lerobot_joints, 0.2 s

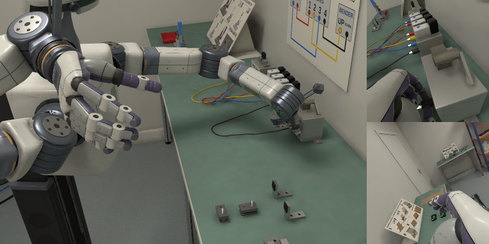R joints 53 124 3 138 76 -88 146, 341 -429 504, 94 -6 -34, -4 -100 7, 96, tips 15 -12 123, 21 106 124, 4 106 125, -13 107 122, -28 104 102. L joints 77 29 -87 78 48 -113 161, 634 277 30, 34 13 -93, 35 -94 -1, 1, tips 17 -35 105, 18 -58 107, 7 -45 63, -10 -43 56, -22 -42 51. Torso joints 655. Base. Camera 467 -868 734, -15 85 -50, 99 13 -7
{"right_j1.pos": 52.8, "right_j2.pos": 123.6, "right_j3.pos": 3.3, "right_j4.pos": 137.8, "right_j5.pos": 76.0, "right_j6.pos": -88.5, "right_j7.pos": 145.5, "right_grip.pos": 100, "right_thumb_x.pos": 14.9, "right_thumb_y.pos": -11.9, "right_thumb_z.pos": 123.1, "right_index_x.pos": 21.1, "right_index_y.pos": 105.6, "right_index_z.pos": 124.2, "right_middle_x.pos": 3.9, "right_middle_y.pos": 106.2, "right_middle_z.pos": 125.3, "right_ring_x.pos": -12.5, "right_ring_y.pos": 106.7, "right_ring_z.pos": 121.6, "right_little_x.pos": -28.1, "right_little_y.pos": 104.4, "right_little_z.pos": 102.2, "left_j1.pos": 77.0, "left_j2.pos": 29.4, "left_j3.pos": -86.7, "left_j4.pos": 78.0, "left_j5.pos": 47.6, "left_j6.pos": -113.2, "left_j7.pos": 161.3, "left_grip.pos": 1, "left_thumb_x.pos": 16.7, "left_thumb_y.pos": -35.1, "left_thumb_z.pos": 104.9, "left_index_x.pos": 18.4, "left_index_y.pos": -57.9, "left_index_z.pos": 107.2, "left_middle_x.pos": 6.7, "left_middle_y.pos": -44.9, "left_middle_z.pos": 62.8, "left_ring_x.pos": -10.1, "left_ring_y.pos": -43.1, "left_ring_z.pos": 55.6, "left_little_x.pos": -21.8, "left_little_y.pos": -41.5, "left_little_z.pos": 50.8, "t1.pos": 654.8, "forward.pos": 0.0, "left.pos": 0.0, "turn_left.pos": 0.0}

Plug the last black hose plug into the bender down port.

{"right_j1.pos": 51.6, "right_j2.pos": 123.7, "right_j3.pos": 3.6, "right_j4.pos": 137.7, "right_j5.pos": 75.7, "right_j6.pos": -88.3, "right_j7.pos": 146.0, "right_grip.pos": 100, "right_thumb_x.pos": 14.9, "right_thumb_y.pos": -11.9, "right_thumb_z.pos": 123.1, "right_index_x.pos": 21.1, "right_index_y.pos": 105.6, "right_index_z.pos": 124.2, "right_middle_x.pos": 3.9, "right_middle_y.pos": 106.2, "right_middle_z.pos": 125.3, "right_ring_x.pos": -12.6, "right_ring_y.pos": 106.7, "right_ring_z.pos": 121.6, "right_little_x.pos": -28.1, "right_little_y.pos": 104.4, "right_little_z.pos": 102.2, "left_j1.pos": 77.3, "left_j2.pos": 28.6, "left_j3.pos": -86.8, "left_j4.pos": 75.6, "left_j5.pos": 47.2, "left_j6.pos": -112.0, "left_j7.pos": 159.9, "left_grip.pos": 0, "left_thumb_x.pos": 21.2, "left_thumb_y.pos": -53.6, "left_thumb_z.pos": 94.3, "left_index_x.pos": 23.3, "left_index_y.pos": -37.8, "left_index_z.pos": 93.5, "left_middle_x.pos": 6.7, "left_middle_y.pos": -44.6, "left_middle_z.pos": 63.4, "left_ring_x.pos": -10.2, "left_ring_y.pos": -43.4, "left_ring_z.pos": 55.3, "left_little_x.pos": -21.4, "left_little_y.pos": -41.5, "left_little_z.pos": 50.8, "t1.pos": 654.9, "forward.pos": 0.0, "left.pos": 0.0, "turn_left.pos": 0.0}
